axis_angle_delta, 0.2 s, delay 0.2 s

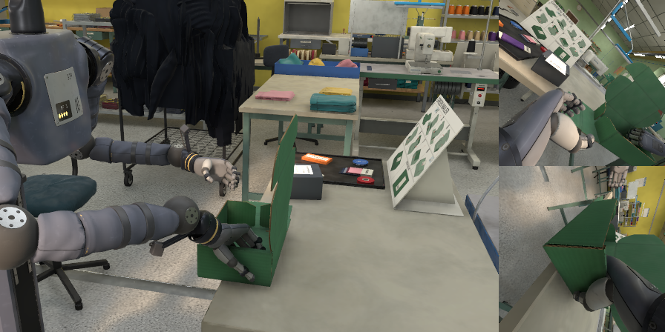R 573 -119 24, 66 -9 -74, 6 100 -7, 7, tips 14 32 125, 21 53 125, 4 54 125, -13 53 122, -27 52 109. L 422 273 75, 39 -91 -14, -92 -39 -1, 51, tips 15 -14 124, 21 -80 126, 4 -79 126, -12 -80 122, -28 -82 109. Base. Camera 712 -1015 591, -15 93 -34, 99 17 2

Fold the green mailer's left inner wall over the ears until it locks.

right position: 0.1 -0.1 -0.8; rotation: -0.30 -0.94 -0.13 0.8; gripper: 0.0; thumb: 0.1 3.5 -1.5; index: -0.1 -1.6 -0.8; middle: 0.0 -0.6 -0.3; ring: 0.1 -0.4 -0.2; little: 0.1 -0.2 -0.1
left position: 0.0 0.3 -3.6; rotation: -0.75 -0.29 0.59 2.3; gripper: 5.0; thumb: 0.0 0.0 -0.1; index: 0.0 0.0 0.0; middle: 0.0 0.0 0.0; ring: 0.0 0.0 0.0; little: 0.0 0.0 0.0
base: 0.0 0.0 0.0
